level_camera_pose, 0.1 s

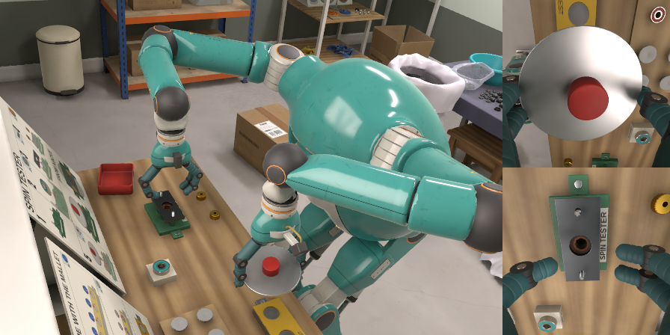R -114 724 923, 0 100 0, 88 0 48, 54, tips 0 -36 134, 12 35 135, -12 35 135. L 100 670 650, 0 100 0, -89 0 -46, 93, tips 0 58 146, 12 -53 147, -12 -51 147. Base. Camera 797, 6 56 82, 99 -10 0
R472681481500600500588500548054t500500500i500500500m500500500 L525667413500600500411500454093t500500500i500500500m500500500 B500500500

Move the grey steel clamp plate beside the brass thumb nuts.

R470682481499600499588501548054m500501500 L525667413500600500411500454078t500484501i500514501m500507500
